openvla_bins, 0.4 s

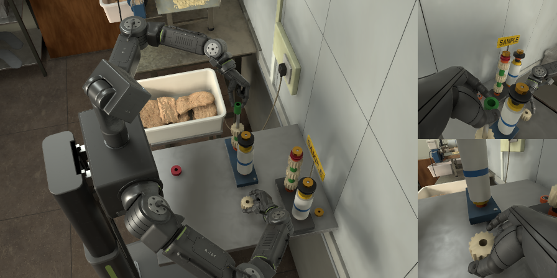R 138 220 1620, -64 21 74, 36 -76 54, 39, tips 13 3 104, 13 74 106, 6 37 62, -8 34 55, -18 33 50. L 98 -118 1562, -10 98 15, -98 -12 14, 10, tips 13 -24 104, 14 -54 105, 6 -38 53, -8 -36 47, -18 -35 43. Base. Camera 1476, -4 -59 -81

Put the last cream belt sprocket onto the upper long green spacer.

128 128 128 128 128 128 124 128 128 128 128 128 128 128 128 128 128 128 128 128 128 128 130 155 166 128 128 128 0 128 128 128 128 128 128 128 128 128 128 128 128 128 128 128 128 128 128
